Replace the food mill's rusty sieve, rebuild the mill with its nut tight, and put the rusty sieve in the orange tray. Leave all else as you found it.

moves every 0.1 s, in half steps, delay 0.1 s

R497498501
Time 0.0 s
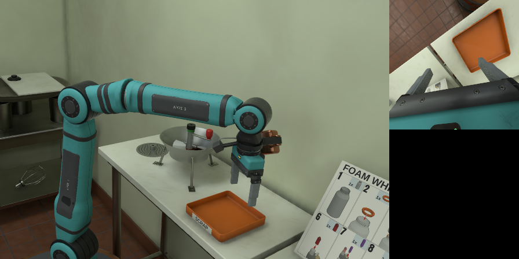C522 R549641486500600500469500595110

E510500
E534501
R497496501 E561502
E577503
E569503
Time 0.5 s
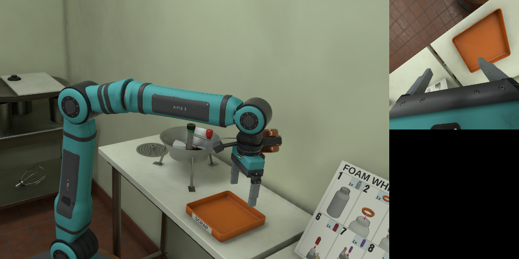C522 R550641486500600500469500595110

hold
hold
hold
hold
hold
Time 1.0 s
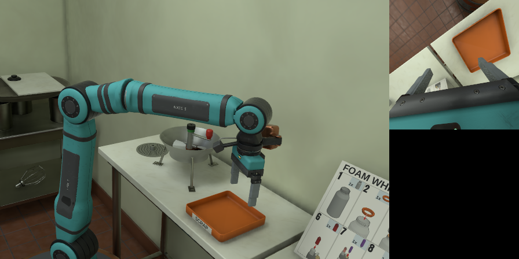C522 R550641486500600500469500595110

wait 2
R490492520500502500460
R480486544500508500460
R467476582500526500460
R456470610500548500463
R452466624500572500500
R450466626500590498500
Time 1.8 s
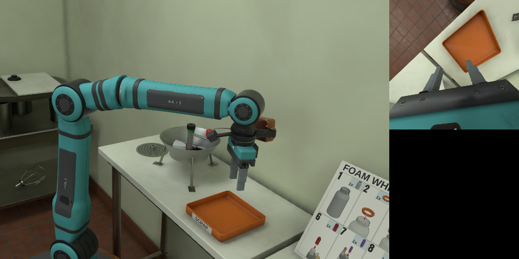C522 R545638499499600500483500599048

R454468621500602498500
R452468621500604500500
R453470620502604499500
R455472617502602499500
R453472615502600499500
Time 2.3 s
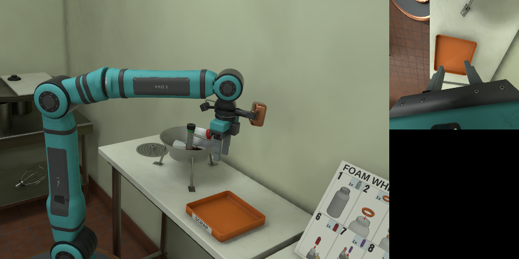C522 R534631527500600500556501583048

R454472613500600500500
R455474615500600500500
R455476615502600501500
R455476615502598501500
R455478613502598500500
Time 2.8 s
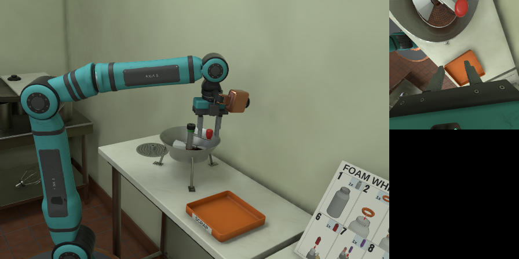C522 R524625553500600499598500517048

R456480614502594500500
R453484618502584500500
R451488622502568501500
R459500604501544502500
R472510574501524502500
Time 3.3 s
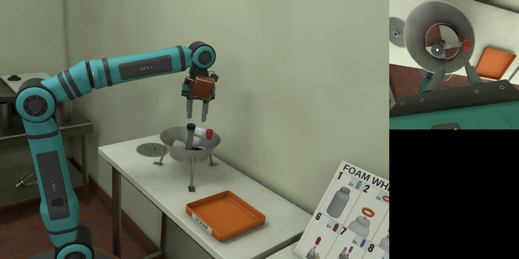C522 R514621580501600499586499450048

R485512539
hold
hold
hold
hold
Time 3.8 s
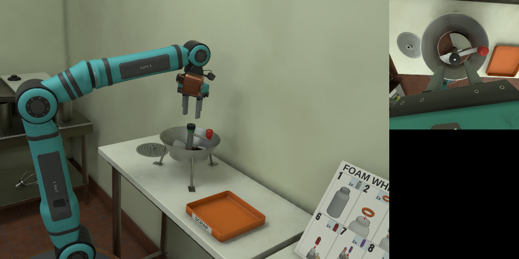C522 R510623590500600500581500441048

hold
hold
R497496500
hold
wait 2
R499514498
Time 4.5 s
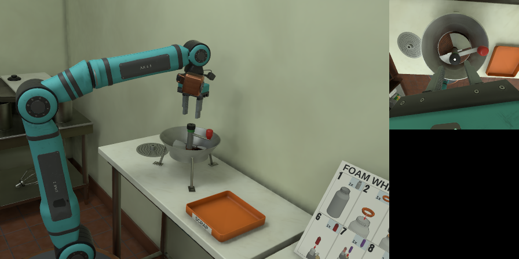C522 R510623590500600500581500441048

R500528497
R502544499
R502550499
R500548500
R499536498
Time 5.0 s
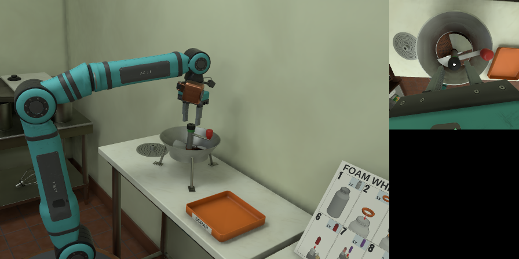C522 R511631590500600500581500441048

R499520498
hold
hold
R497496500500500500465
hold
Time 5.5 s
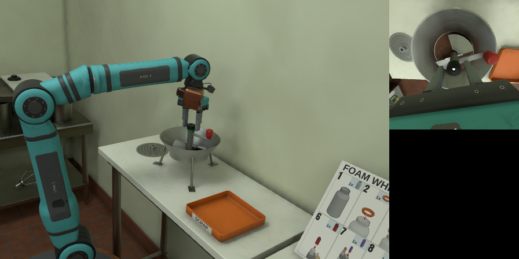C522 R511635590500600500581500441042

hold
hold
R497498500500494500500
R499498498500466500500
R499498498502430499500
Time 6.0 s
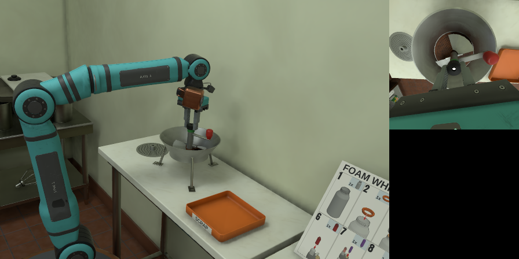C522 R511635590500600500582500443029

R499498498502398499500
R498498501502378499500
R498498501500370500500
R498498500500368500500
R498498500502370500500
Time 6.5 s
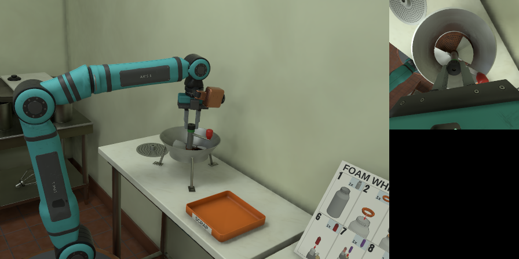C522 R511635590500600499594500535029

R498496499502370501500
R496496500500370500500
R496496499500370500500
R497496499501370502500
R496496500501368502500
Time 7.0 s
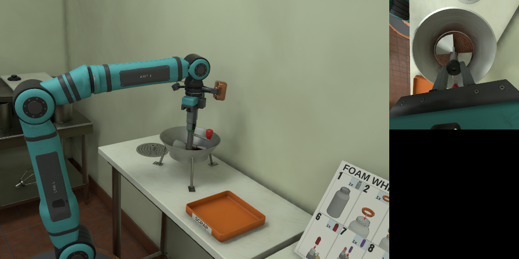C522 R511635590500600500528500596029

R496496499500368500500
R496496498500368500500
R497496497500370500500
R496496498499370502500
R497496497499370502500
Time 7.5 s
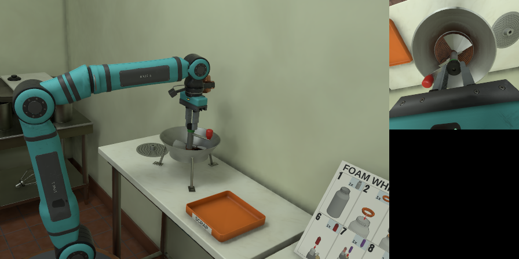C522 R511635590500600500431500572029

R497496497500370500500
R496496497500370500500
R497496497498370501500
R498496496498368500500
R499496496498368500500
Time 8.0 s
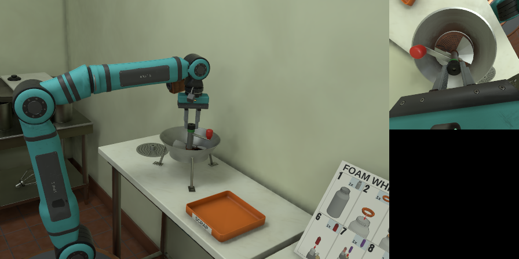C522 R511635590500600500406500467029

R499496497498368499500
R498496496498372499500
R500496497499382499500
R499496498500398500500
R499496498500434500500
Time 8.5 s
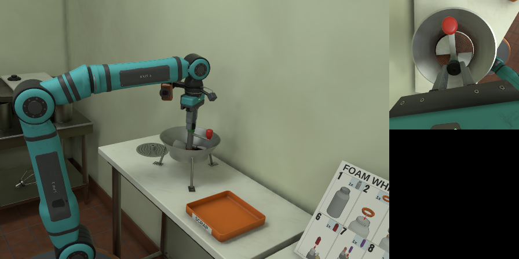C522 R511635590500600500467500406029

hold
R500496498500492498500
hold
hold
R500496498500536500512
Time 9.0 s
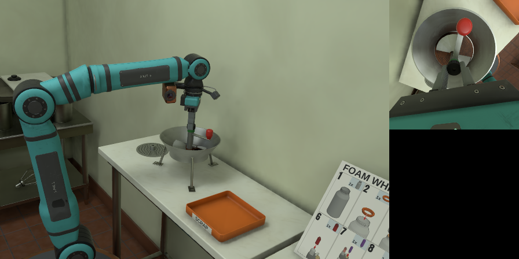C522 R511635590500600500488500401029

R500496498500574500500
R500496498500608498500
R498498499499622498500
R497498499502628499500
R499498499501630499500
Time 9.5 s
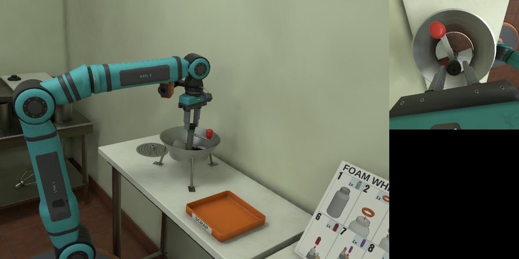C522 R511634590500600499428500430041

R498498499500630500500
R498498499500630500500
R498498500502630500500
R498498500502632498500
R498498498500632498500
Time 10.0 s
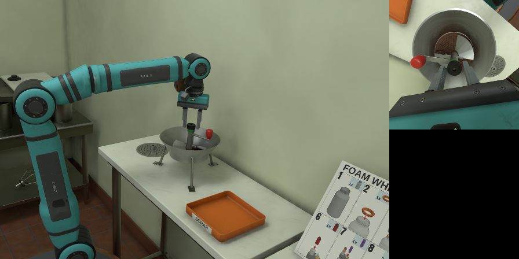C522 R511634590499600500404500526041

R497498499500630500500
R497498499500630500500
R497498500501630499500
R498500499499630497500
R498498499501630498500
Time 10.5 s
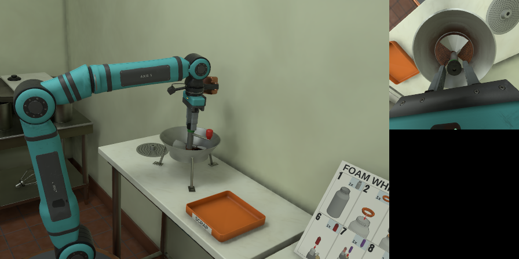C522 R511634590500600500484500599041

R498498500500632500500
R498498500500632500500
R498498499498630501500
R497498499500630500500
R497498500500630500500
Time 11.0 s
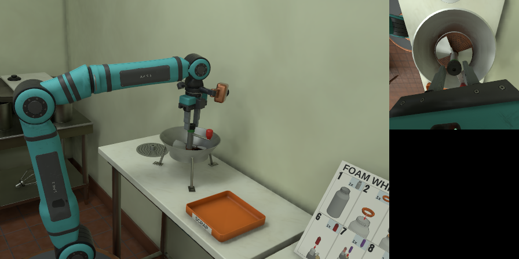C522 R511634590499600500578500563041

R498498499500632500500
R498498499497630501500
R498498500498628502500
R498498500500618500500
R498498498500604500500
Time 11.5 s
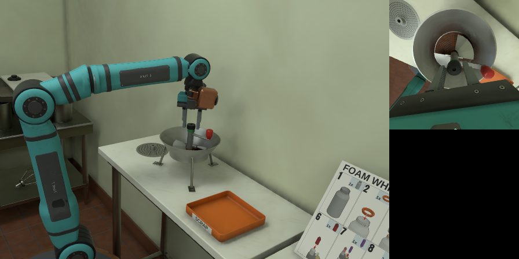C522 R511635590500600500597500475041

R497498499500566500500
hold
R500498500500506500500
R499498498500500500472
hold
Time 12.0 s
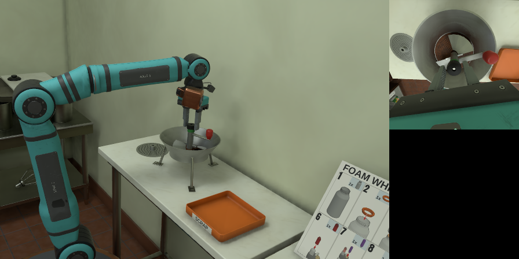C522 R511635590500600500580500441037

hold
hold
R497498500500494500500
R497498500500466500500
R497498500500430500500
R497498499500398500500
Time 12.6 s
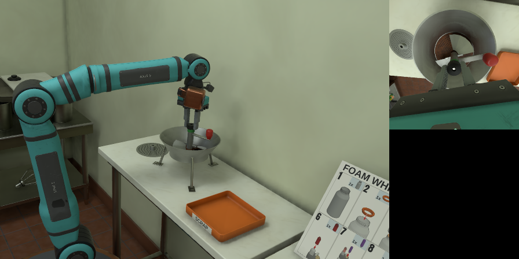C522 R511635590500600500587500451031

R497498499500380500500
R498498499500372500500
R498498498500370500500
R498498498500370500500
R496498499500370500500
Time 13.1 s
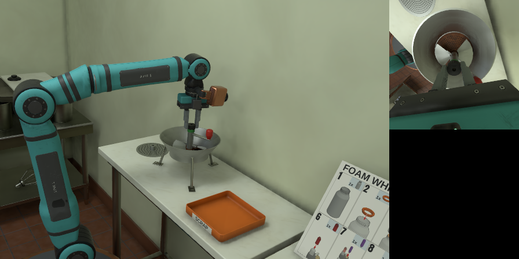C522 R511634590500600500590500544031

R497498498500368500500
R497498497500368500500
R497498500500370500500
R497498499500370500500
R498498498500370500500
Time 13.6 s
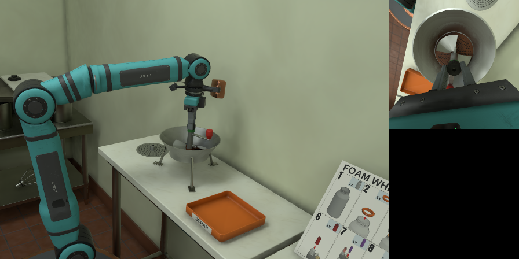C522 R511634590500600500497500600031

R498498498500368500500
R498496498500370500500
R496496498500370500500
R497496498500370500500
R497496497500368500500
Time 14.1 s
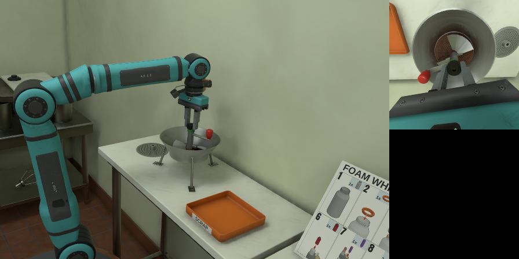C522 R511634590500600500418500557031

R497496499500368500500
R497496499500370500500
R498496498500370500500
R498496498500370500500
R499496497500368500500
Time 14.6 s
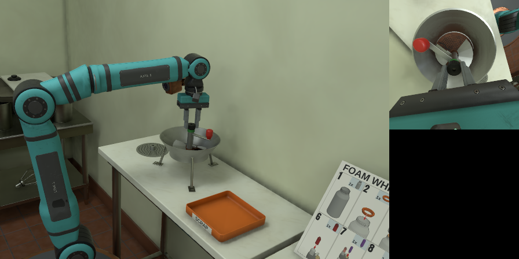C522 R511634590500600500414500448031

R498496499500370500500
R499496499500380500500
R499496498500398500500
R497496499500434500500
R498496499
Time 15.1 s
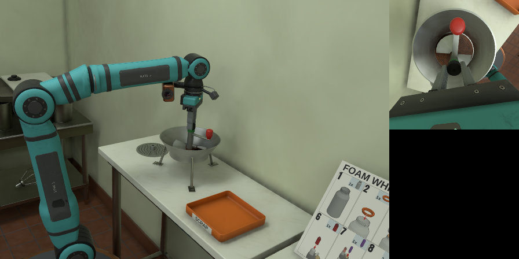C522 R511634590500600500480500402031

hold
hold
R498496498502534500510
R498496498502572500500
R498498498500606500500
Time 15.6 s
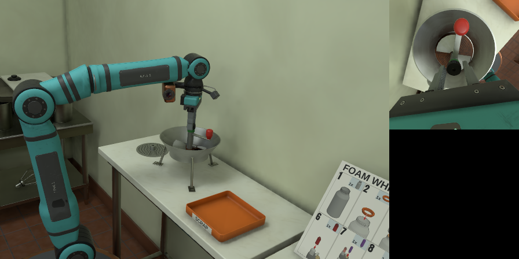C522 R511634590500600500476500403041

R497498499500620500500
R497498499500628500500
R499498499500630500500
R498498499502630501500
R500500500502630501500
